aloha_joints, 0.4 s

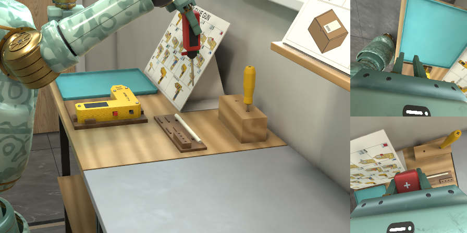R joints 139 24 -105 86 -120 104 -133, 640 -142 265, 43 -15 -89, -34 -94 0, 42. L joints 113 61 -78 124 -124 128 90, 443 259 160, 0 0 -100, 94 -33 0, 25. Torso joints 179. Base. Camera -347 -1388 616, 56 75 -36, 81 -59 2
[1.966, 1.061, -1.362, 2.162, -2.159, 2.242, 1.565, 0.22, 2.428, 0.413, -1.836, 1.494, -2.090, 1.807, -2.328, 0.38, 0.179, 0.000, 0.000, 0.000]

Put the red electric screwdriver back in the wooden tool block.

[1.965, 1.061, -1.363, 2.163, -2.159, 2.240, 1.565, 0.22, 2.417, 0.528, -1.898, 1.403, -2.099, 1.716, -2.456, 0.29, 0.179, 0.000, 0.000, 0.000]
